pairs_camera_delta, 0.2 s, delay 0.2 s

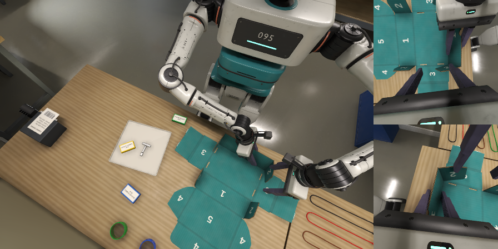R 313 158 809, 46 61 65, -44 79 -42, 36. L 331 214 694, -18 33 92, 44 -82 38, 88. Base. Camera 809, 3 -42 -91

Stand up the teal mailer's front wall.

R: position x=-6 y=+11 z=+1 rotation rx=+2.2 ry=+0.2 rz=-0.5 grip=-36 | L: position x=+4 y=+1 z=+15 rotation rx=-0.6 ry=-0.4 rz=+0.1 grip=+2 | base forward=+0 left=+0 turn_left=+0.0
